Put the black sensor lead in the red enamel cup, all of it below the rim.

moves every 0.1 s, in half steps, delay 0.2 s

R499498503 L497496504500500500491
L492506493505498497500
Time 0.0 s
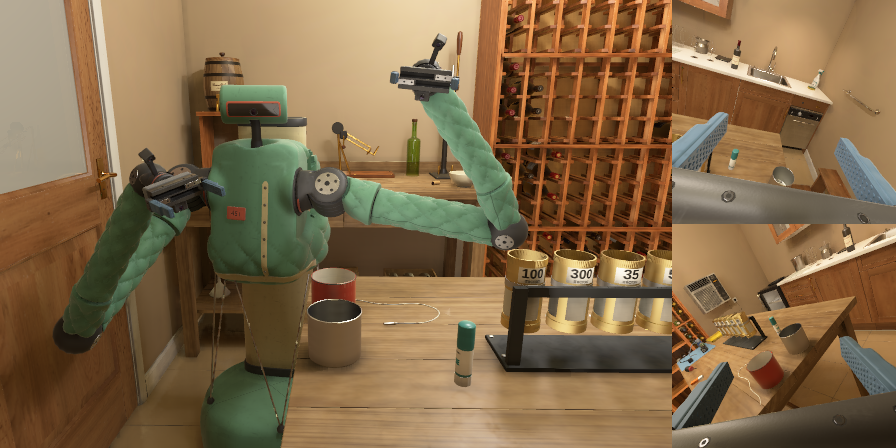C515 R429552481572509431431524431110e324652534 L543492489480509402402489519110e621588569

L483520477511494495481
L477524471514494493500e517448532
L479522474514494493500e515442533
R496496502 L482520475513494494500
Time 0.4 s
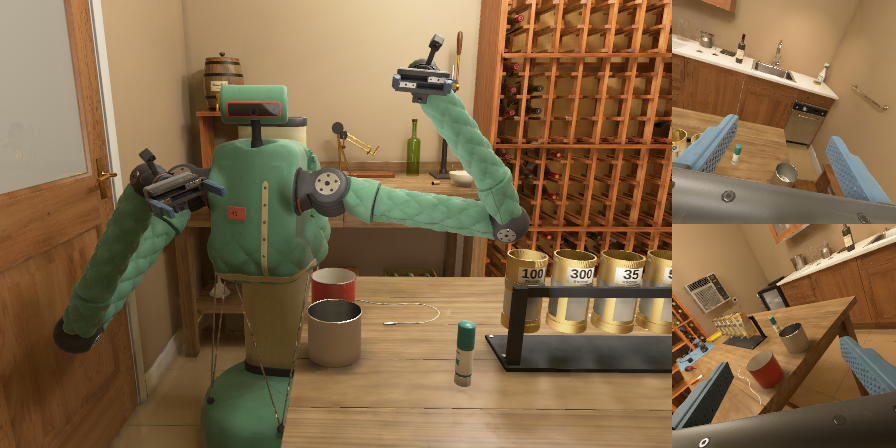C515 R429552481572510431431523431110e324652534 L541495484483516403402491515091e623580574

L485520478513494494500
L485520478513494494491e515384588
L484520476514494496500e506370588
L480524472515494495500e492362572
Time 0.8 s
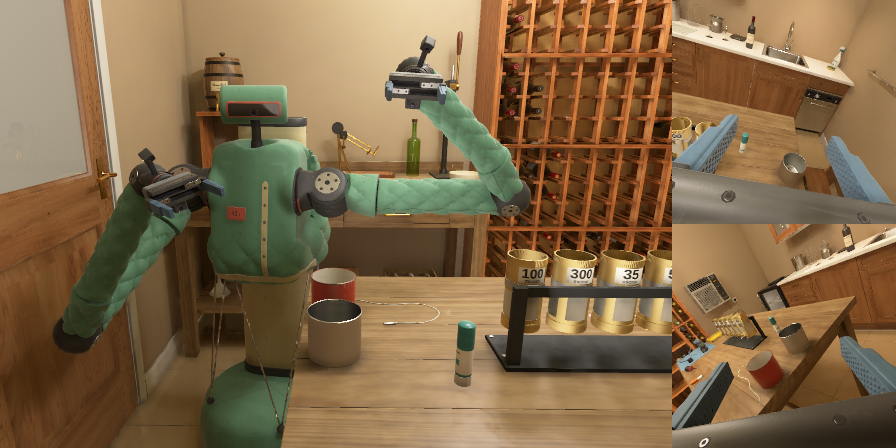C515 R429551481572510431431523431110e324651534 L538501479489526404401494510082e627560589

L479526470516494492500e482368551
L477526469516494492491
L475532465519494493500
L472540458523492492500
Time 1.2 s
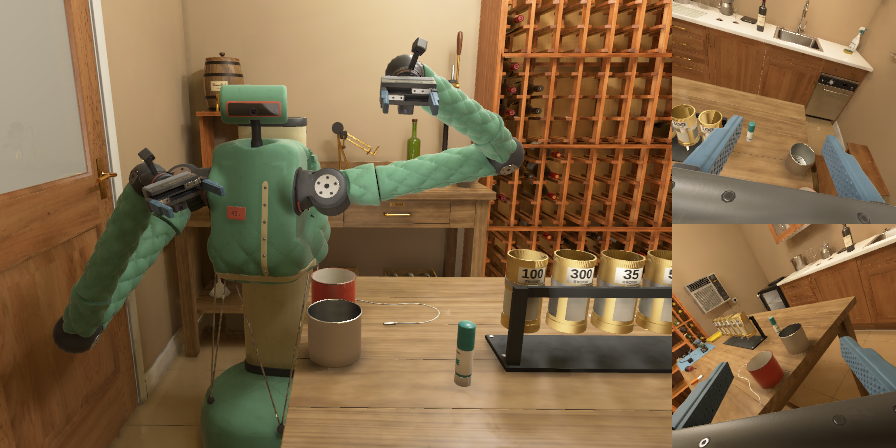C515 R429551481572510431431523431110e324651534 L534507472495537407400498504073e623532601

L466544452526490490491
L459550446531490490500
L458556443532492492490
L458562438535494495500
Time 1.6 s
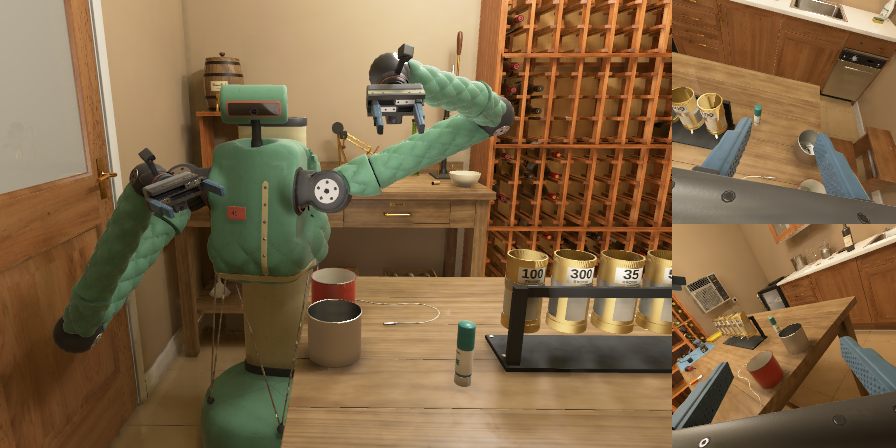C515 R429551481572510431431523431110e324651534 L527517461504554416400504497064e611502598

L458564438536494496491
L455568437538496500500
L453570438537498503500
L454568440536500505500
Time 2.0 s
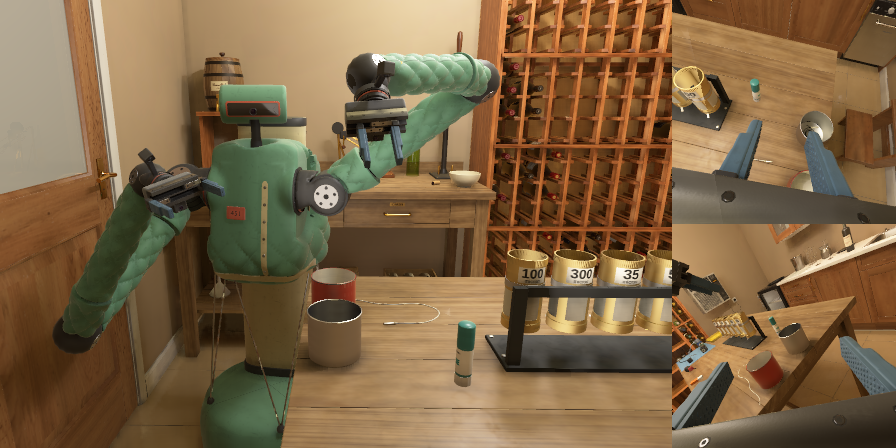C515 R429551481572510431431524431110e324651534 L518532446510575434400508494045e593483580

L452570441537500507500
L452570441537502509500
L454568444537502509500
L457570452537500509500
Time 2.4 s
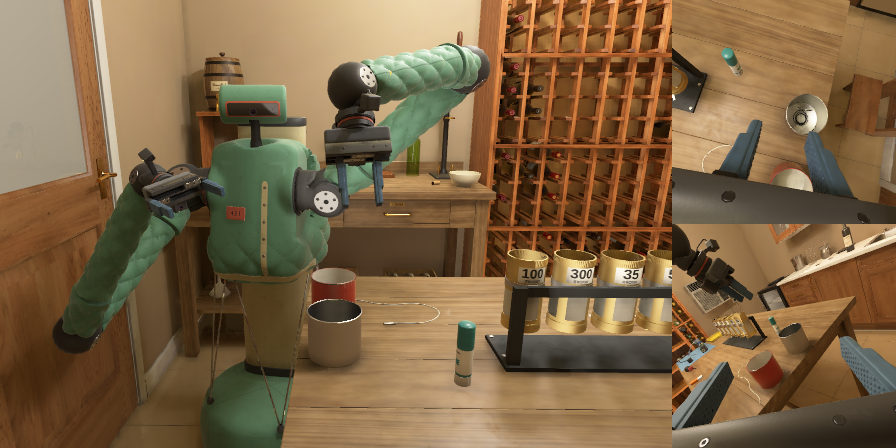C515 R429552481572510431431524431110e324651533 L509547433506590457400504496045e580480558

L464570462536500505500
L473570475535502504500e465558397
L480566485532500503500e486580405
L489560492528500502500e495580418
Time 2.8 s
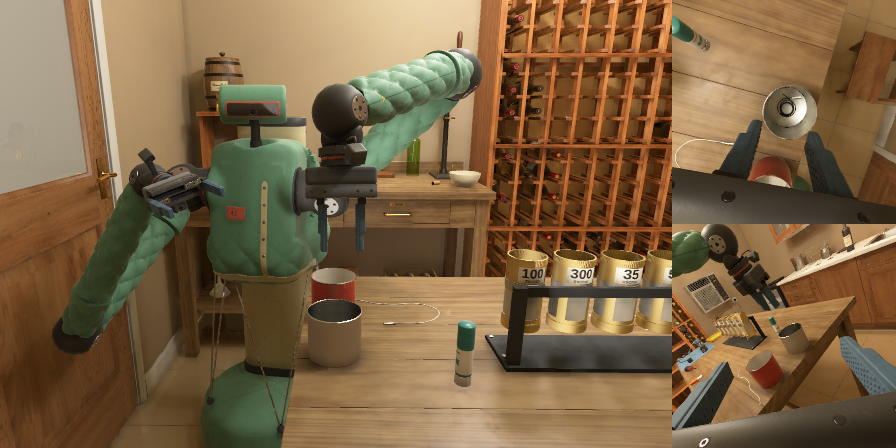C515 R429551481572510431431524431110e324651533 L501563424501599484400501497045e571487537

L494542496521500501500e487554440
L496520502512500501500
L495502504
hold
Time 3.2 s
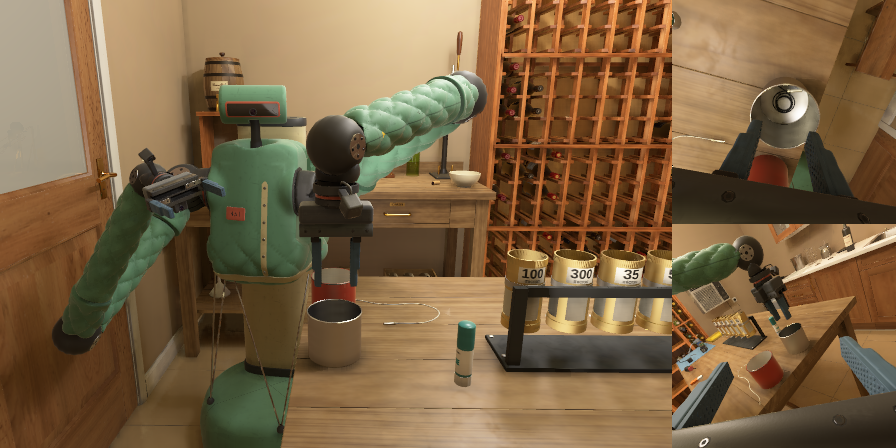C515 R429552481572510431431524431110e324651533 L500574422500600500400500497045e571498527

R499498503
hold
hold
hold
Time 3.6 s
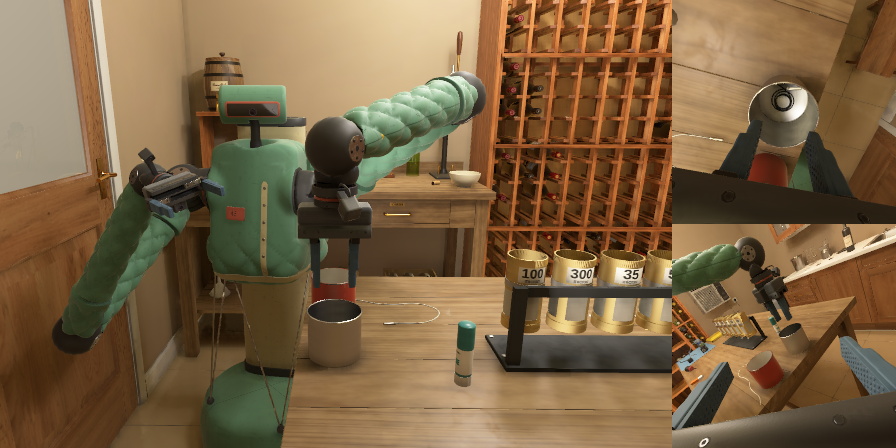C515 R429552481572510431431523431110e324651533 L500573422500600500400500497045e571498526

L497494504
hold
L499494503
hold
L499496503
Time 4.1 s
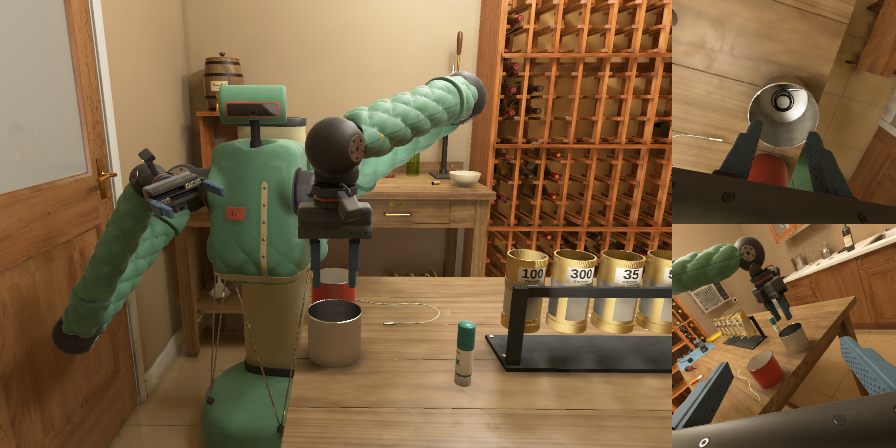C515 R429552481572510431431523431110e324651533 L500573422500600500400500497045e571498527

L499508503
L499532503
L501556502
L501566502502500499500
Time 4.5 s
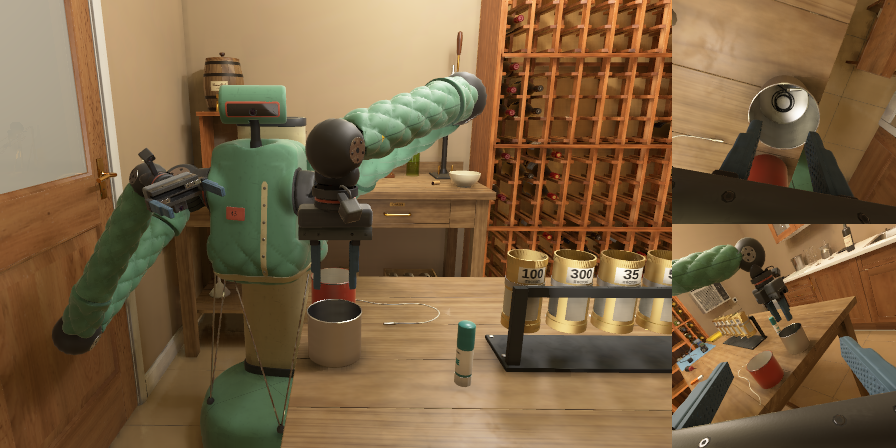C515 R429551481572509431431523431110e324651533 L500576422500600500400500497045e571499526

L499570503
L497568504
L497562504
L499552503
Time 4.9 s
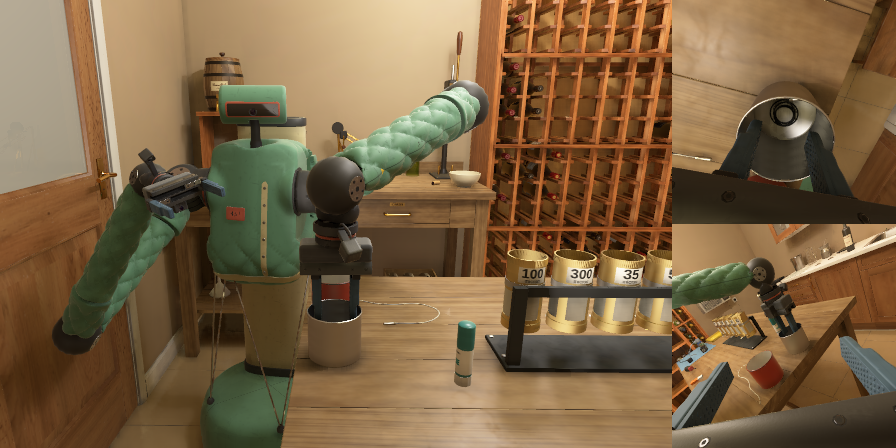C515 R429552481572510431431524431110e324651533 L500592422500600501400500497045e571504522

L499540503
L499530503
L499516503
hold
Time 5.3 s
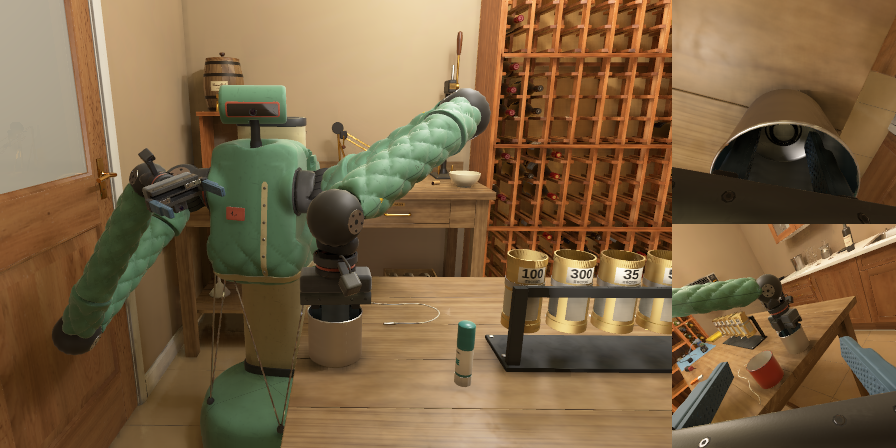C515 R429552481572510431431523431110e324651533 L500602422500600501400500497045e572508520

hold
L499496503499500498465
hold
hold
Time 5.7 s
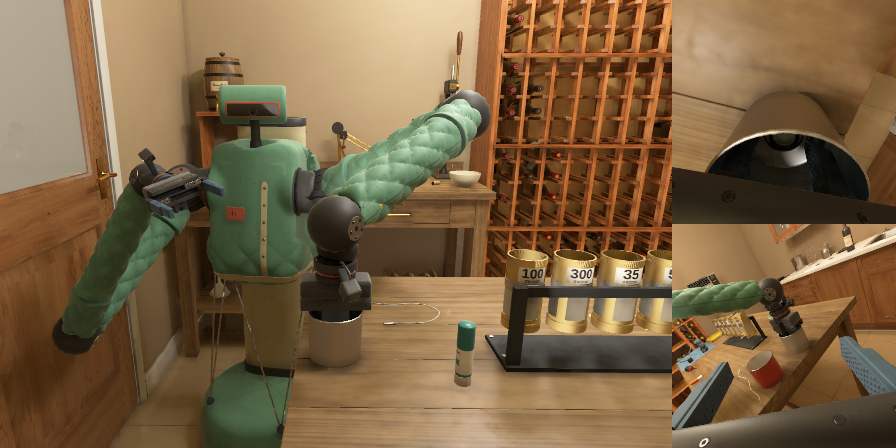C515 R429552481572510431431523431110e324651533 L500603422500600501400500497043e572508520

hold
hold
hold
hold
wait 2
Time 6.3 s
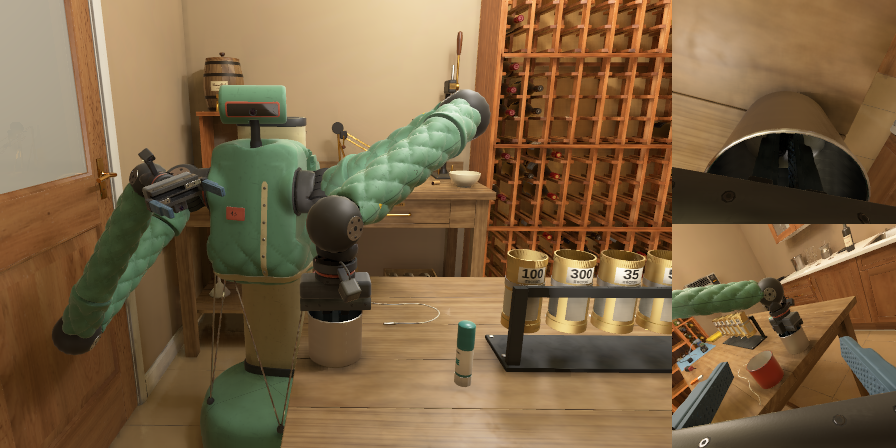C515 R429552481572510431431523431110e324651533 L500603422501600500400501497010e571508520

hold
L497496504
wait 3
L498496501498500501497
hold
hold
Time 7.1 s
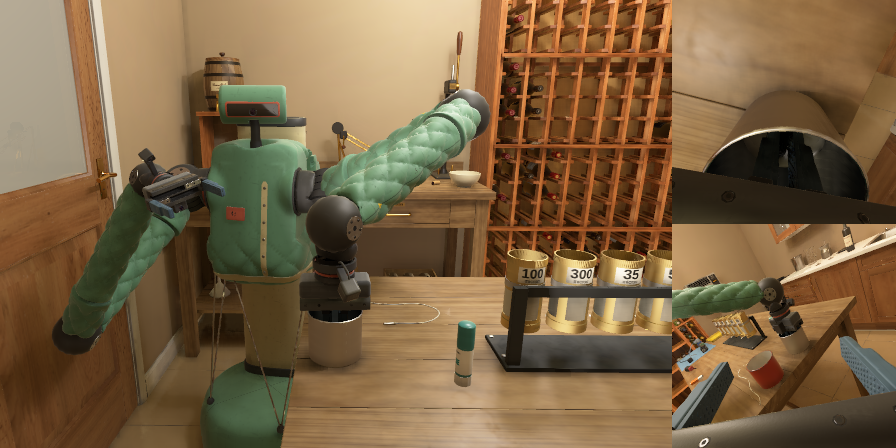C515 R429552481572510431431523431110e324651533 L500603422501600500400501497010e572508520

hold
L499488503
L499472503
L499450503
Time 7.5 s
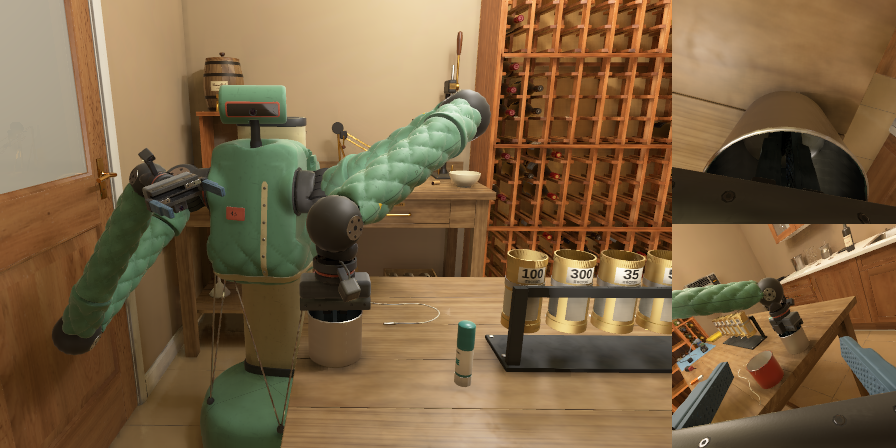C515 R429552481572510431431523431110e324651533 L500602422500600500400500497006e572508520

L499432503e487482501
L498420501e484478503
L498416501e486480502
L498414501e486480502
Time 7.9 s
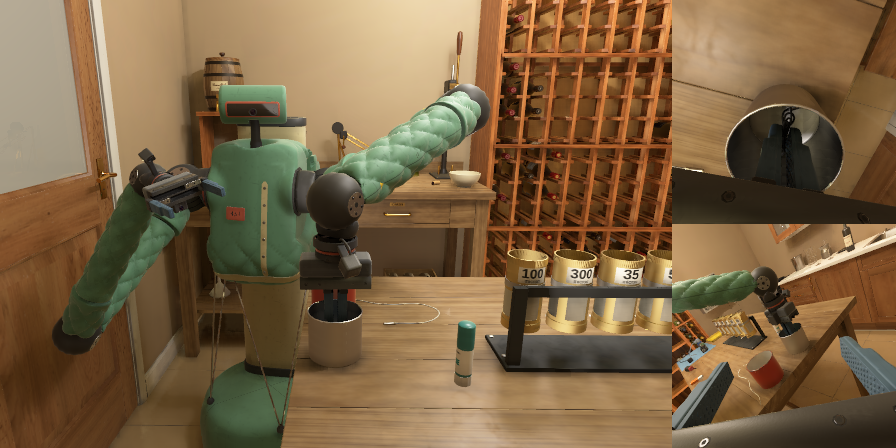C515 R429552481572509431431523431110e324651533 L500587422500600500400500497006e571503523

L499412503e486480502
L498418501501498502500e485482501
L498432501
L498450501500500500500
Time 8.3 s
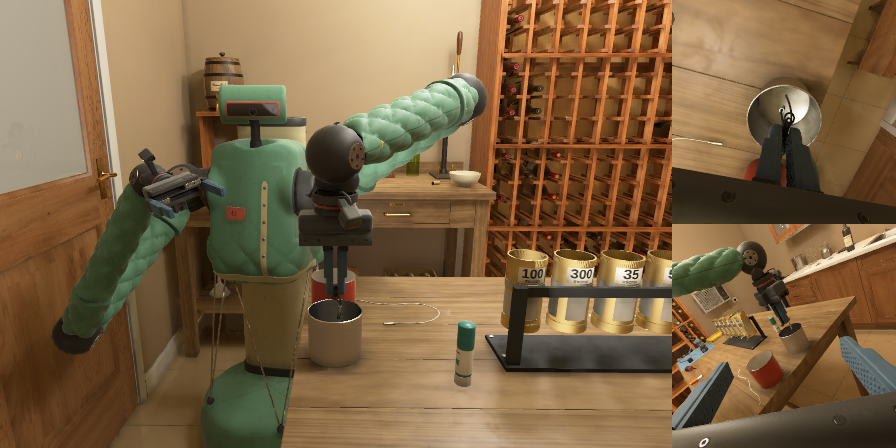C515 R429552481572510431431523431110e324651533 L500572422500600500400500497006e570497527

L499474503
hold
hold
hold
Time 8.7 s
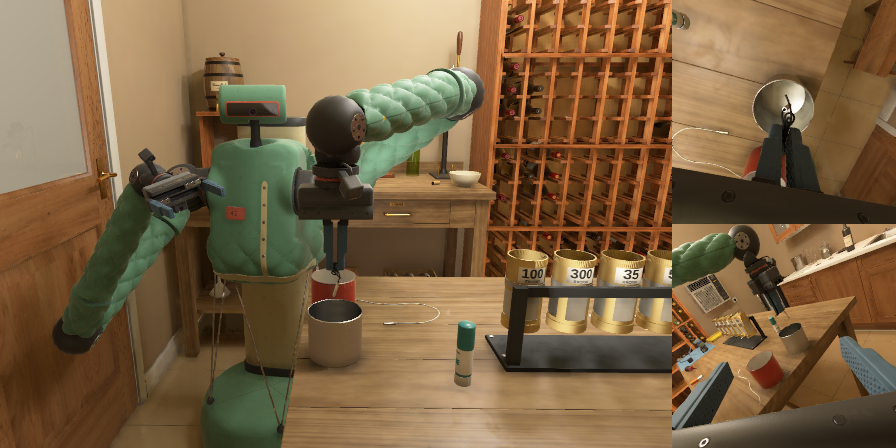C515 R429552481572510431431523431110e324651533 L500566422499600500400499497006e570496528

hold
hold
hold
hold
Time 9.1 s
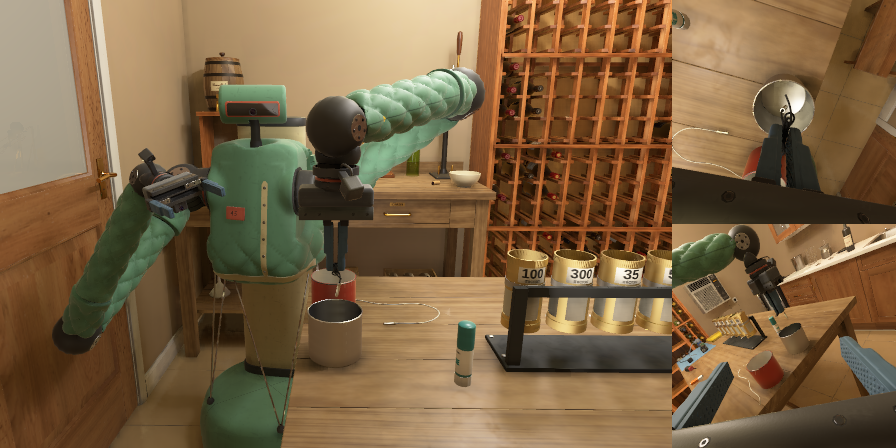C515 R429552481572510431431523431110e324651533 L500566422499600500400499497006e570496528

hold
hold
hold
hold
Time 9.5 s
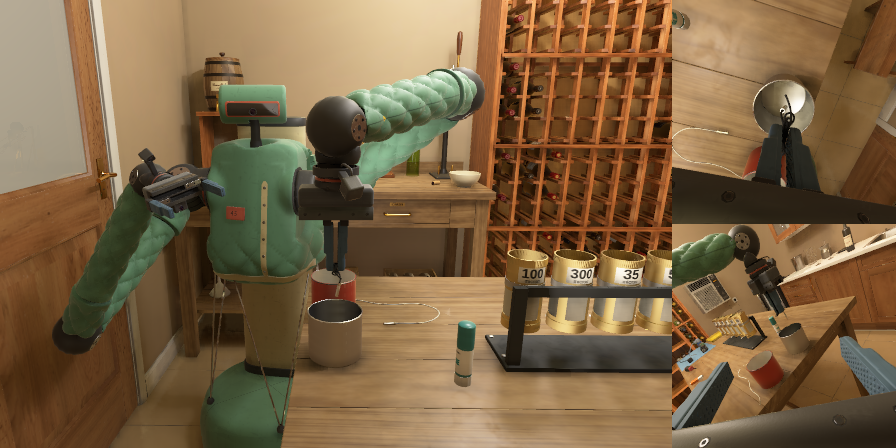C515 R429552481572510431431523431110e324651533 L500566422499600500400499497006e570496528

L498490525
L497484550
L498480576
L499482591
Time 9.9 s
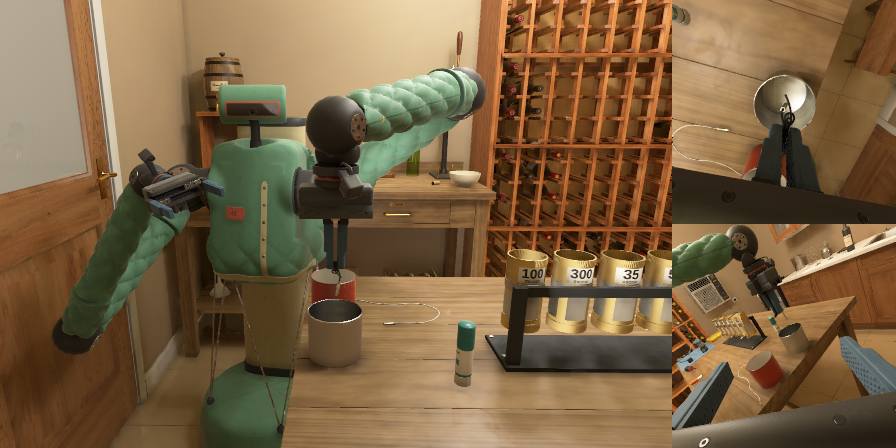C515 R429552481572510431431524431110e324651533 L500565426499600500400499497006e573495531

L498488600
L497496601
L497504597
L498510589
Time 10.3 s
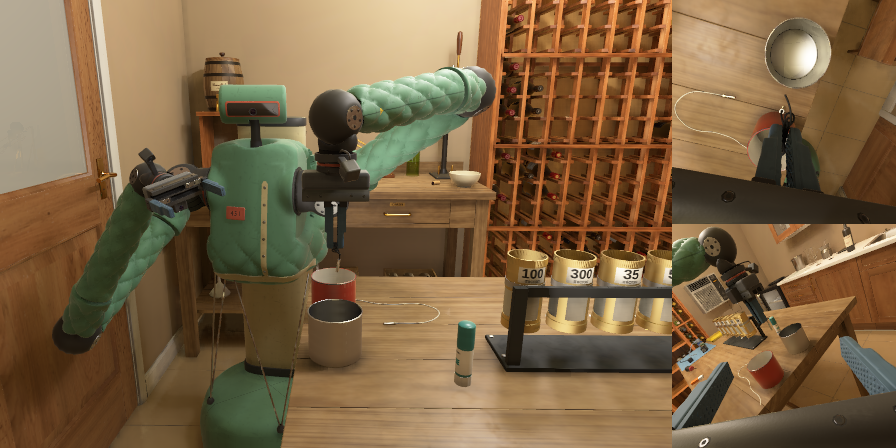C515 R429551481572509431431523431110e324651534 L500563446500600499400500497006e583494542

L497512574
L499510554
L498504529
hold
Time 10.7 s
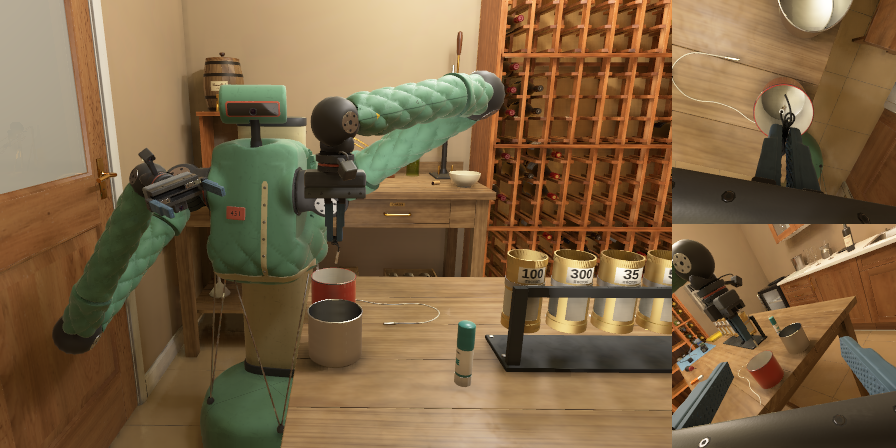C515 R429551481572510431431523431110e324651534 L499566462499600499400499497006e590496550

hold
hold
L497496504499502498500
hold
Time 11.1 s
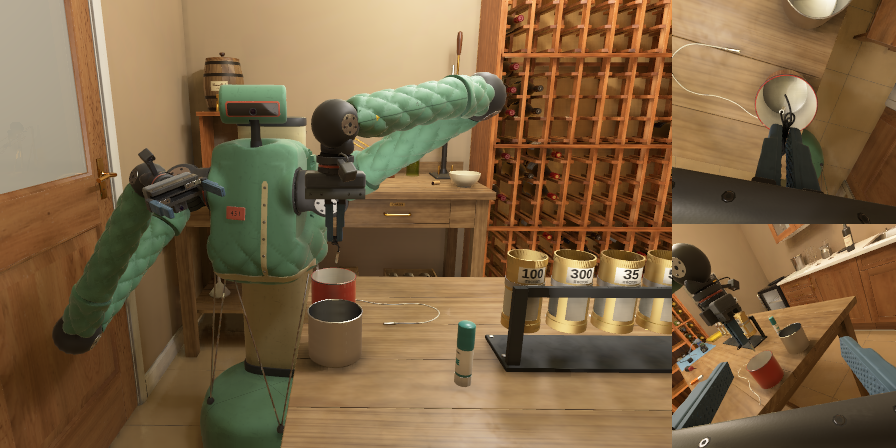C515 R429552481572510431431524431110e324651534 L499566463500600500400500497006e590497551

hold
hold
L496518502
L495542503
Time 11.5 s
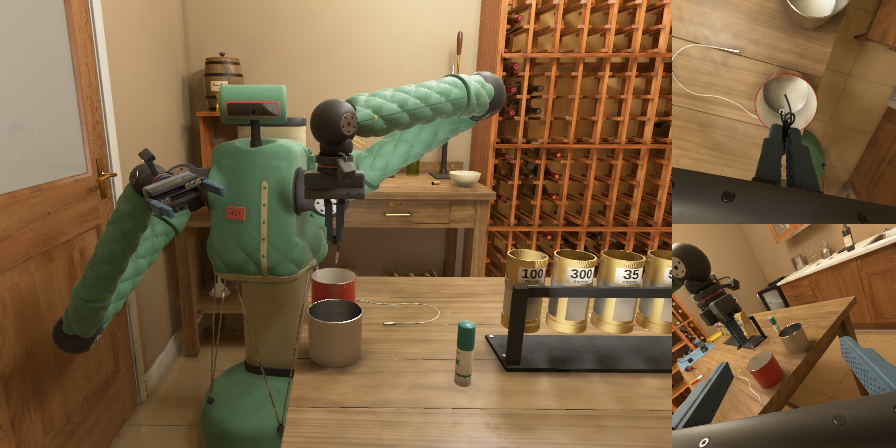C515 R429552481572510431431523431110e324651534 L499566463500600500400500497006e590496551

L495560503502500499500
L496564502
L497568504
L500566504
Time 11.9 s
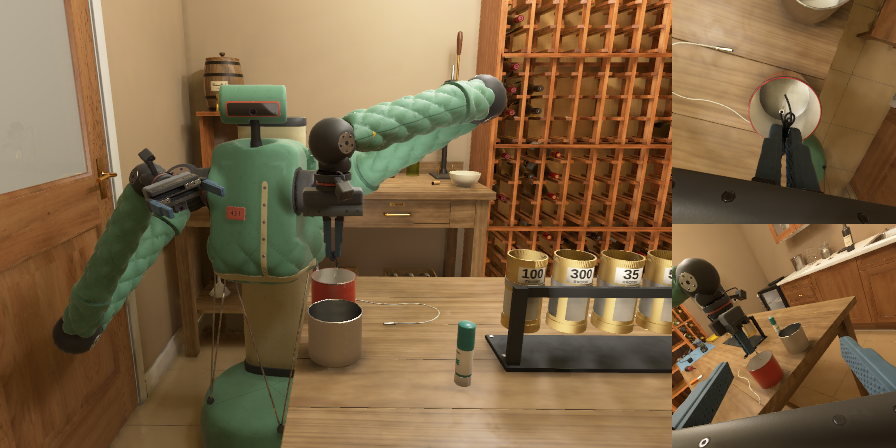C515 R429552481572510431431524431110e324651534 L498578463501600501400501498006e590499547

L499558503
L498552501
L499544503
L499536503
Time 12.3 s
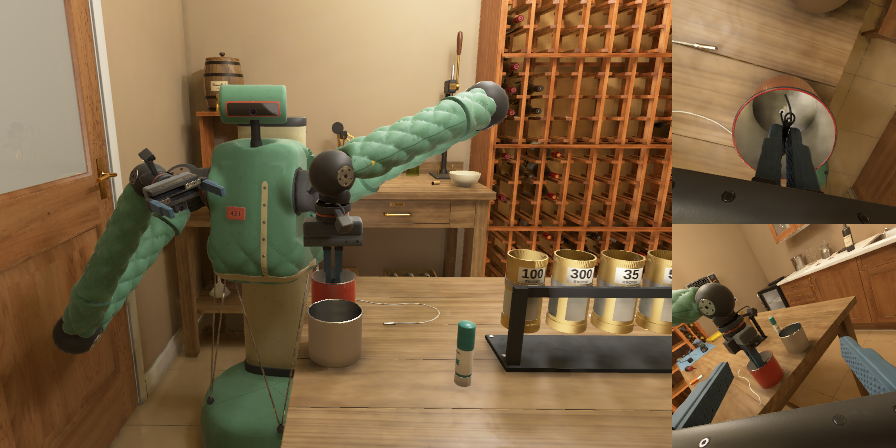C515 R429552481572510431431523431110e324651534 L499592463501600500400501498006e590503543

L499530503
L497528504
L499516503
hold
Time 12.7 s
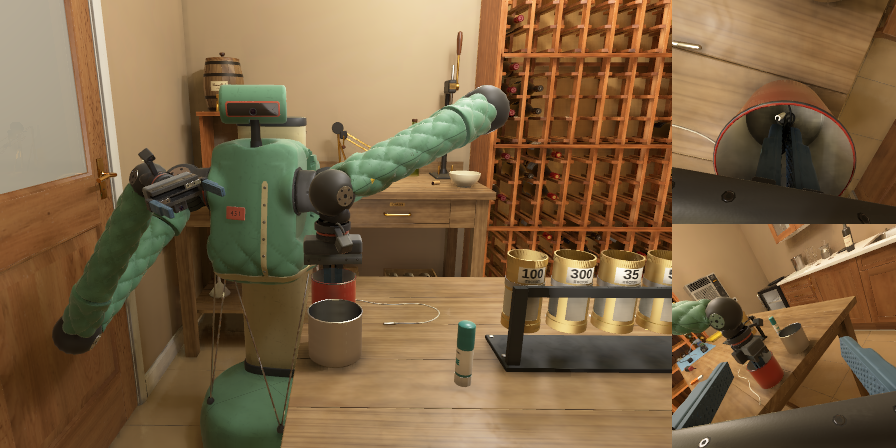C515 R429552481572510431431523431110e324651534 L498600463500600500400500497006e590505541

hold
hold
hold
L498496501500500500525
hold
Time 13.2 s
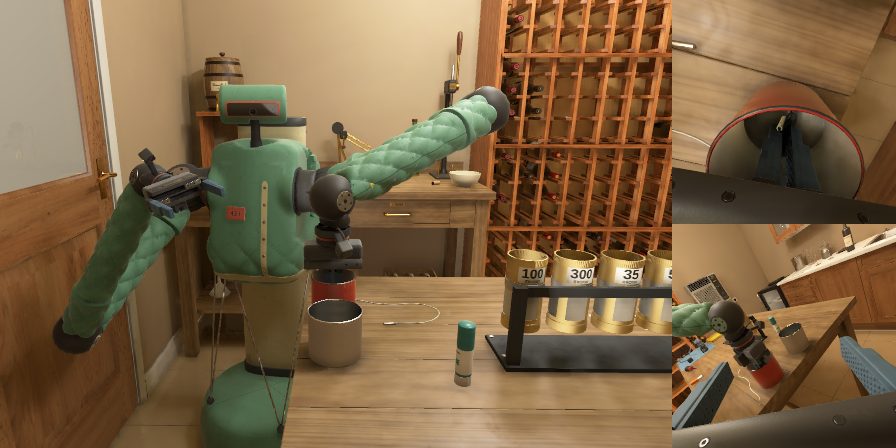C515 R429552481572510431431523431110e324651534 L499600463500600500400500498006e590505541

hold
hold
hold
hold
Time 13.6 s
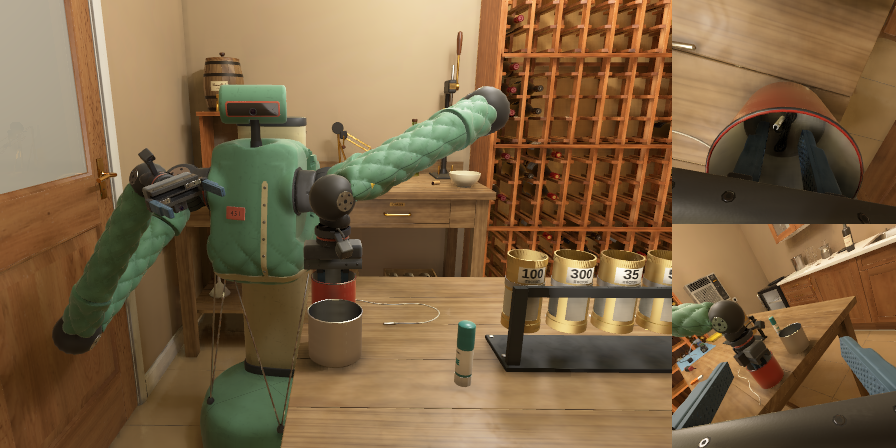C515 R429552481572510431431523431110e324651534 L499600463500600501400500497031e590505541

L497484504
L497460504
L499434503
L499416503498500501500
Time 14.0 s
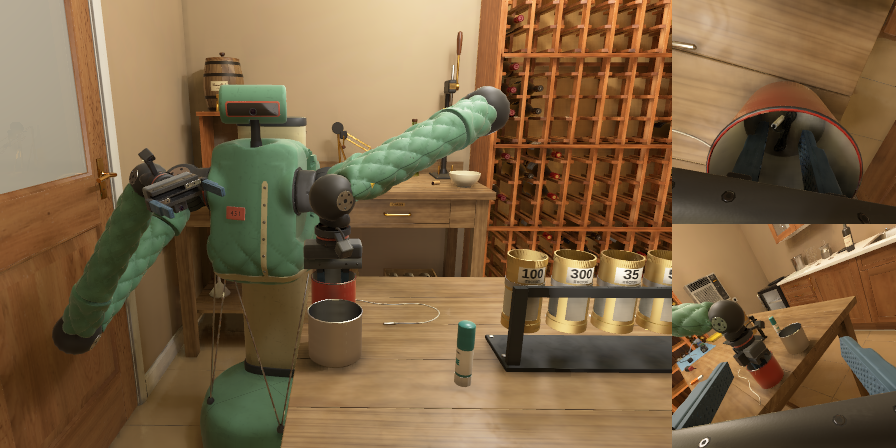C515 R429552481572510431431523431110e324651534 L498598463500600500400500498031e590504542

L499408503496500500503
L498406505493498499500
L498414510485498501509
L497432517473500499500
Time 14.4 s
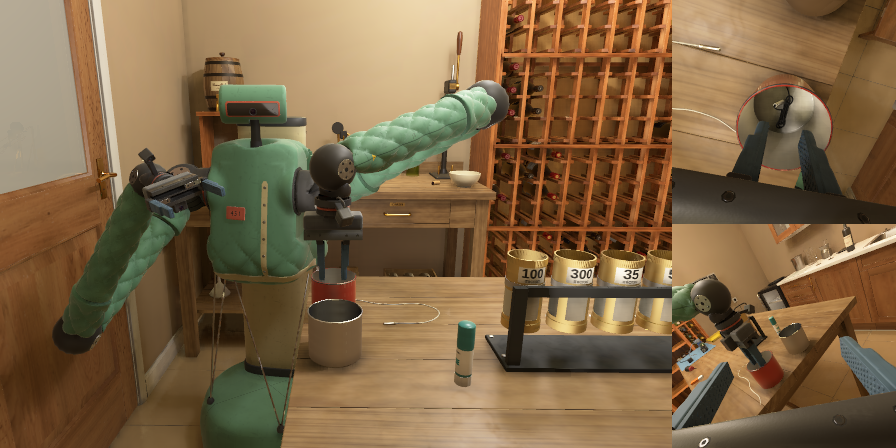C515 R429551481572509431431523431110e324651534 L499581463500600498400500497031e591500548

L499450521466500498507
L499458521462500498500
L497462521462500500506
L498462523462500500500
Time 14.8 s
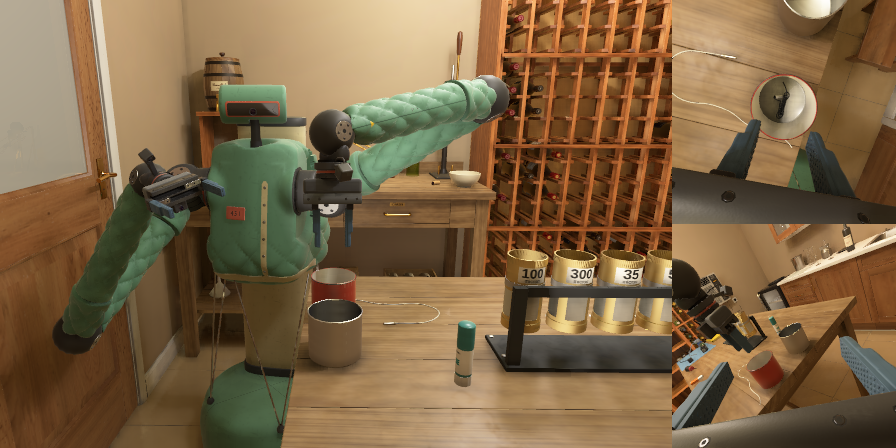C515 R429551481572509431431523431110e324651534 L498568466501598478400500497047e596498559

L498460523462500500507
L498458523462500498500
L497460521463500497506
L499462521466500498500
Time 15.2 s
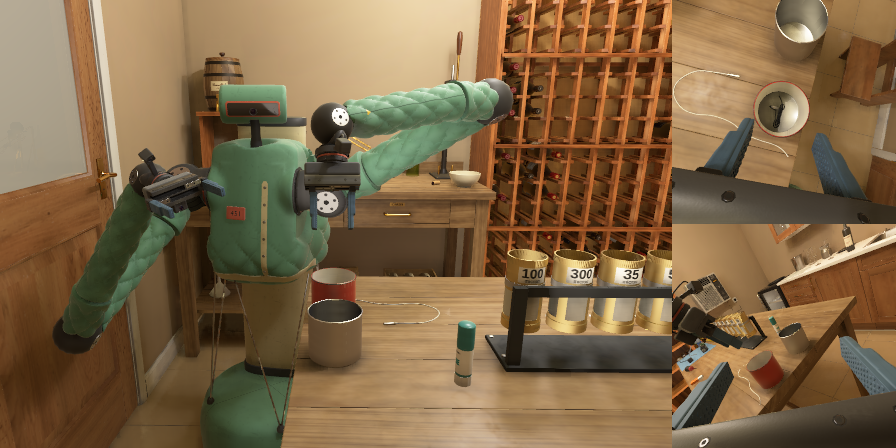C515 R429552481572510431431523431110e324651534 L498560471501588452400499497060e602501569

L498466519471500498503
L499472516476500500500
L497482512485500501500
L498490505493500499500
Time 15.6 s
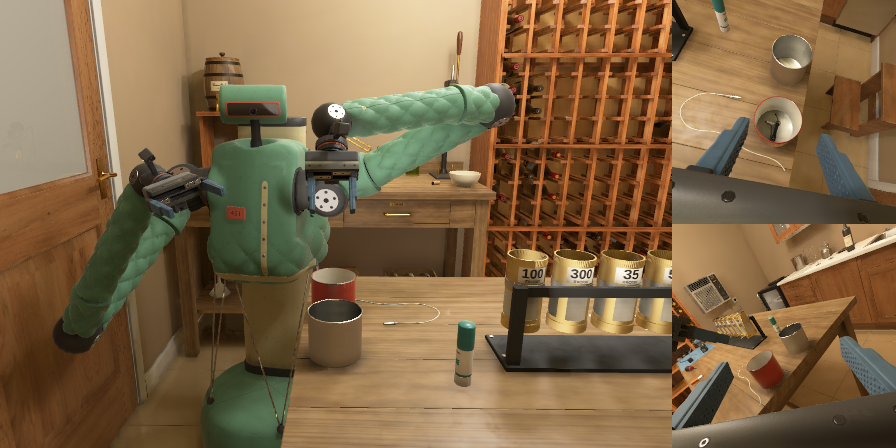C515 R429552481572510431431523431110e324651534 L498553474502574432400500497069e606503575

hold
L499498503500500500500
L499498503
hold
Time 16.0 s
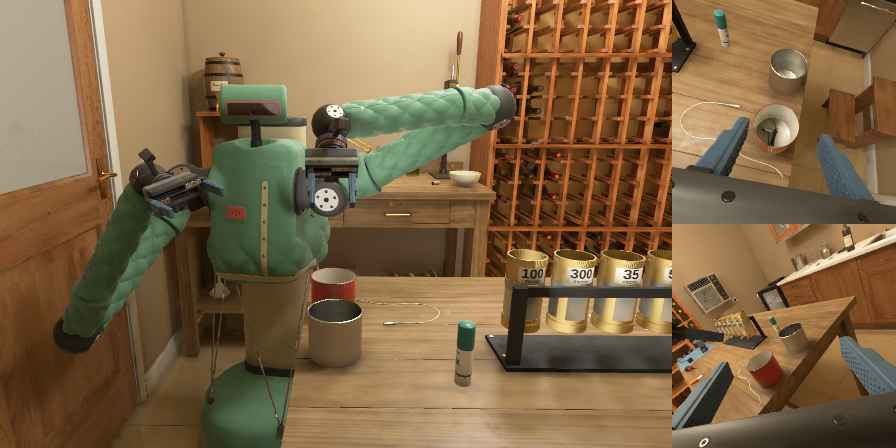C515 R429552481572510431431524431110e324651534 L498552475502570429400500497069e607504575

hold
L497496504
hold
hold
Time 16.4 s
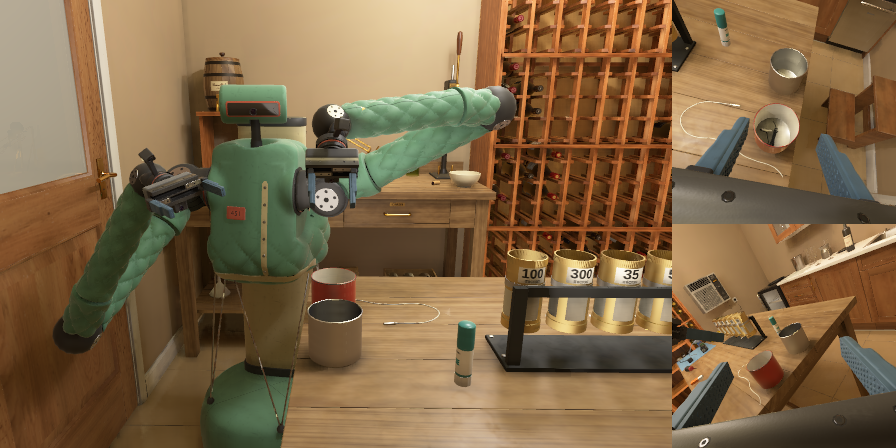C515 R429552481572510431431523431110e324651534 L498552475502570429400500497069e607504575

hold
hold
hold
hold
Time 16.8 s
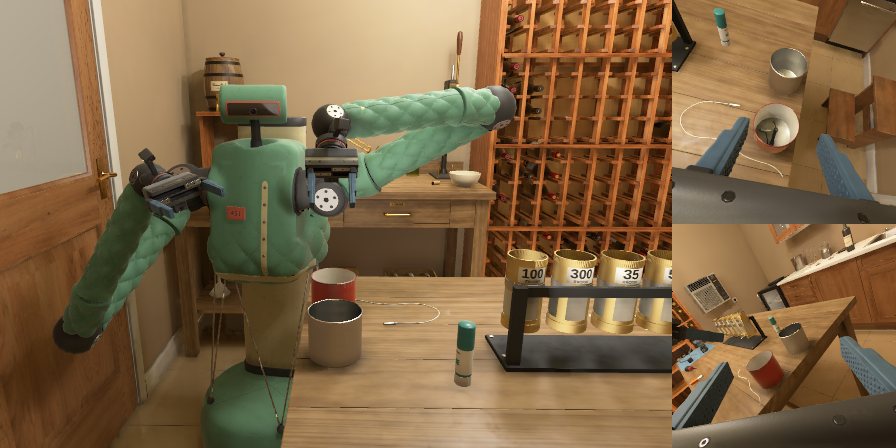C515 R429552481572510431431523431110e324651534 L498552475502570429400500497069e607504575

hold
hold
hold
hold
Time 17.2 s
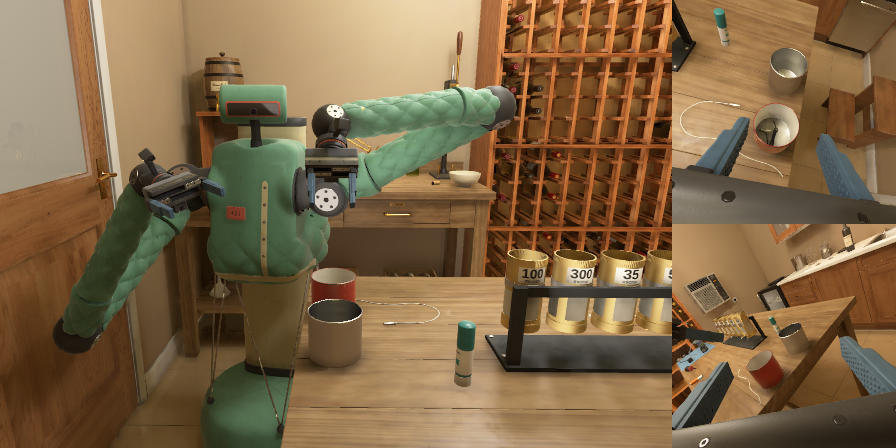C515 R429552481572510431431523431110e324651534 L498552475502570429400500497069e607504575

hold
hold
hold
hold
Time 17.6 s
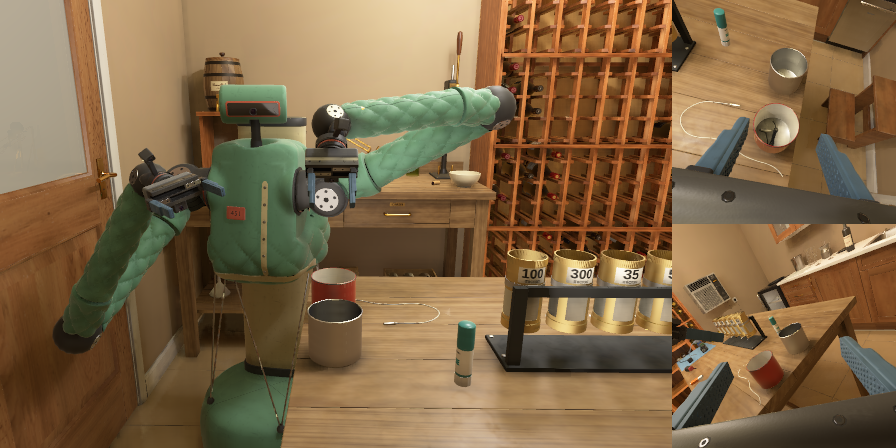C515 R429552481572510431431523431110e324651534 L498552475502570429400500497069e607504575

done
